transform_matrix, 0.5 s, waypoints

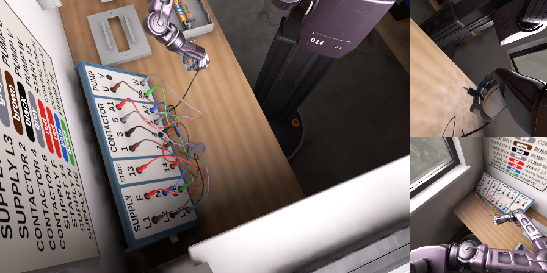R 261 -352 173, 35 29 -89, -37 92 15, 2, tips 15 29 90, 16 48 92, 5 38 53, -9 37 46, -18 35 42. Base. Camera 750 -201 958, -33 -7 -94, -32 95 4
matrix: -0.860 -0.370 0.353 0.261 -0.274 0.916 0.293 -0.352 -0.431 0.155 -0.889 0.173; gripper: 0.002; thumb: 0.015 0.029 0.090; index: 0.016 0.048 0.092; middle: 0.005 0.038 0.053; ring: -0.009 0.037 0.046; little: -0.018 0.035 0.042
base: 0.000 0.000 0.000

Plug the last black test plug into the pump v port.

matrix: -0.416 -0.429 0.802 0.282 -0.304 0.897 0.322 -0.428 -0.857 -0.110 -0.503 0.217; gripper: 0.000; thumb: 0.016 0.040 0.084; index: 0.018 0.037 0.085; middle: 0.005 0.037 0.053
